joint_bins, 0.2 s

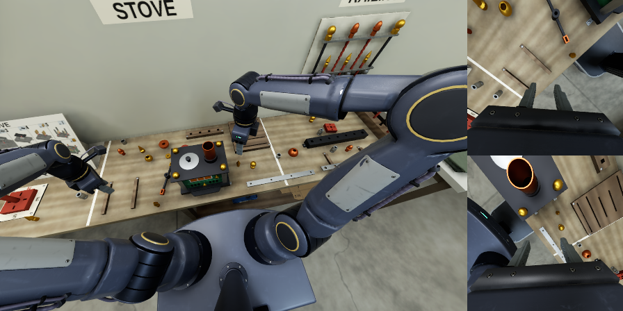R joints -13 13 16 109 -22 70 -22, 366 -113 296, 0 0 -100, 87 -50 0, 62. L joints 55 9 29 112 -28 54 -63, 341 412 201, 1 0 -100, -78 -63 -1, 36. Torso joints 479. Base. Camera 40 -13 759, 52 -11 -85, -20 -98 0

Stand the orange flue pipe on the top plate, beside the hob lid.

145 112 119 148 128 116 105 144 128 128 128 128 128 128 128 84 128 128 128 128
